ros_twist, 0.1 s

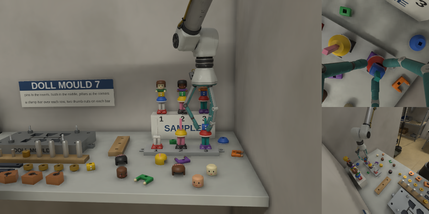R 302 -664 90, 1 0 -100, -31 -95 0, 33, tips 0 -23 199, 20 11 199, -20 11 199. Base. Camera -541 -339 344, 96 -20 -20, -21 -98 -3

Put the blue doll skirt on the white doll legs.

twist: {linear: {x: 0.011, y: -0.001, z: 0.103}, angular: {x: -0.04, y: -0.06, z: 0.35}}
gripper: {position: 0.042}
thumb: {thumb_x: 0.000, thumb_y: -0.069, thumb_z: 0.010}
index: {index_x: 0.060, index_y: 0.038, index_z: 0.011}
middle: {middle_x: -0.058, middle_y: 0.042, middle_z: 0.011}
cmd_vel: {linear: {x: 0.000, y: 0.000}, angular: {z: 0.00}}
